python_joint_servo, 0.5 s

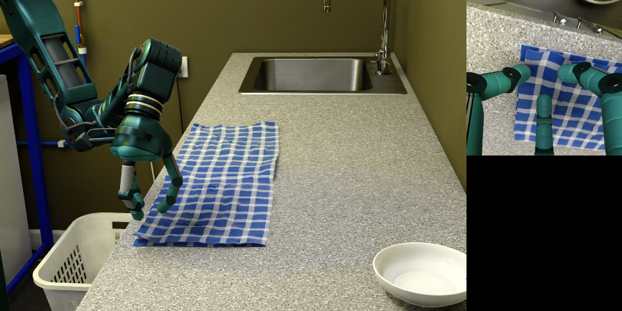R joints 81 31 102 -41 -112 -131, 87 -448 969, 0 0 -100, 89 47 0, 34, tips 0 -26 152, 22 13 152, -22 13 152. Torso joints 691. Camera -425 -1362 1432, 57 75 -34, 79 -62 -3
arm.servo_j([1.407, 0.537, 1.775, -0.713, -1.951, -2.290])
arm.gripper.move(0.034)
arm.move_thumb(0.000, -0.026, 0.152)
arm.move_index(0.022, 0.013, 0.152)
arm.move_middle(-0.022, 0.013, 0.152)
torso.move(0.691)

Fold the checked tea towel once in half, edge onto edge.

arm.servo_j([1.403, 0.543, 1.668, -0.763, -1.979, -2.097])
arm.gripper.move(0.035)
